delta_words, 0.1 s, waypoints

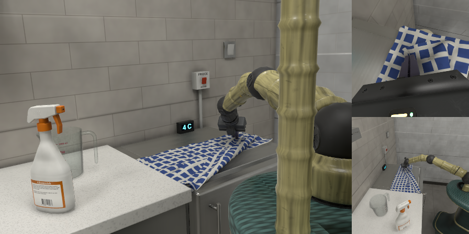R 248 384 1342, 26 74 62, 92 -1 -39, 2. Camera 401, -1 21 98, 100 5 0

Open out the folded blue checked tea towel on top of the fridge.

R right 4 up 23 near 4 ccw 1 close 1
